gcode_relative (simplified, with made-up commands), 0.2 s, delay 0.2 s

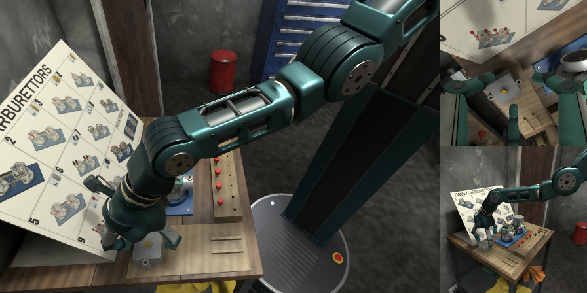R 591 -184 51, -7 -8 -99, -99 16 5, 76, tips 0 -46 153, 40 23 152, -40 23 153. Base. Camera 657 40 520, -52 -46 -72, -72 69 8

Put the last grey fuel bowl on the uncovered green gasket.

G91 G1 X0.0 Y0.0 Z-0.9 A0.0 B0.0 C0.0 S75.6
